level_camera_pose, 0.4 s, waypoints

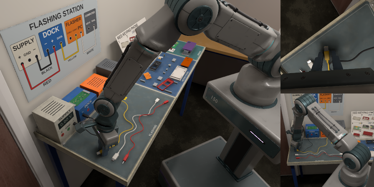R -105 653 445, -12 99 -9, -55 1 84, 22. Base. Camera 666, 3 64 77, 100 -5 0
R474663361488599491445501584022 B500500500

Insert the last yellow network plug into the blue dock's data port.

R475663362488599491445501584022
